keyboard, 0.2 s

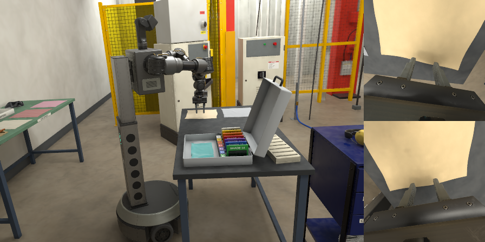R 107 611 2094, 0 100 0, 99 0 -11, 45. L 129 611 2300, -1 100 -1, -99 -1 11, 45. Base. Camera 662, -2 31 95, 100 6 0

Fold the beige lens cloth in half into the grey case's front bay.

R> f18 L> f19 w1
